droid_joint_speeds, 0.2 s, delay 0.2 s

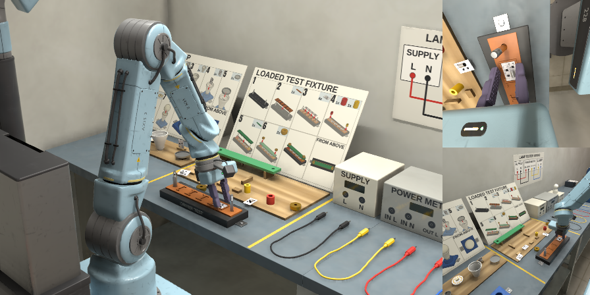R joints -11 11 2 136 -42 47 -66, 377 9 46, 0 -32 -95, -100 0 0, 28. Torso joints 379. Camera -598 -945 736, 67 65 -37, 69 -72 -1

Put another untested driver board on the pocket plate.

[0.07, 0.03, -0.09, -0.24, 0.32, 0.04, 0.52, 0.56, 0.000]
